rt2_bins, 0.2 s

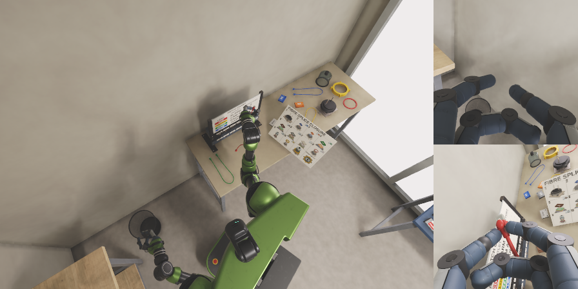R 408 -659 1421, 21 -82 -53, -89 7 -46, 0, tips 0 -14 147, 12 8 143, -12 -22 97. L 509 240 1205, 92 10 -39, 22 -94 27, 0, tips 0 13 145, 12 -21 147, -12 21 97. Base. Camera 62 56 2552, 30 -33 -89, -80 -60 -5

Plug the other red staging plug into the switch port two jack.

0 147 142 128 128 129 133 254 128 128 128 128 128 128 128 128 128 128 128 128 128 128 128 255 128 128 128 128 128 128 128 128 128 120 121 124
